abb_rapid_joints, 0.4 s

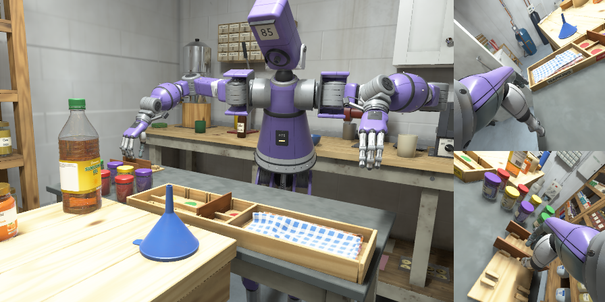R joints 105 127 -97 117 85 -35 6, 272 -547 71, 0 1 -100, 97 -25 -1, 28, tips 15 25 124, 21 68 125, 4 68 125, -13 68 122. L joints 119 78 -88 126 62 -63 49, 492 268 162, 9 -1 -100, -99 11 -9, 96, tips 15 12 123, 21 -106 124, 4 -106 125, -12 -107 121. Torso joints 416. Base. Camera 1385 151 333, -94 -27 -18, -28 96 3
T_ROB_R: MoveAbsJ [104.9,127.3,-97.5,117.0,85.2,-34.6,6.2], vmax, fine, tool0;
T_ROB_R: g_MoveTo 27.5;
T_ROB_R: Set_thumb [14.7,25.4,124.4];
T_ROB_R: Set_index [21.3,68.0,125.1];
T_ROB_R: Set_middle [4.2,67.9,125.2];
T_ROB_R: Set_ring [-12.9,68.2,121.6];
T_ROB_L: MoveAbsJ [119.0,78.1,-87.9,126.4,62.1,-62.6,48.7], vmax, fine, tool0;
T_ROB_L: g_MoveTo 96.0;
T_ROB_L: Set_thumb [15.3,12.1,123.0];
T_ROB_L: Set_index [21.1,-106.2,124.0];
T_ROB_L: Set_middle [4.1,-106.3,125.2];
T_ROB_L: Set_ring [-12.3,-107.2,121.4];
Set_torso [416.2];
Set_base [0.0,0.0,0.0];

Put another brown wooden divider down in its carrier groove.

T_ROB_R: MoveAbsJ [104.6,125.7,-101.6,116.2,81.1,-30.4,8.7], vmax, fine, tool0;
T_ROB_R: g_MoveTo 27.7;
T_ROB_R: Set_thumb [14.7,25.5,124.4];
T_ROB_R: Set_middle [4.2,68.3,125.2];
T_ROB_R: Set_ring [-12.9,68.3,121.6];
T_ROB_L: Set_thumb [15.2,11.8,123.2];
T_ROB_L: Set_index [21.0,-106.1,124.0];
T_ROB_L: Set_middle [4.1,-106.5,125.2];
T_ROB_L: Set_ring [-12.2,-107.3,121.4];
Set_base [0.0,-0.1,0.0];
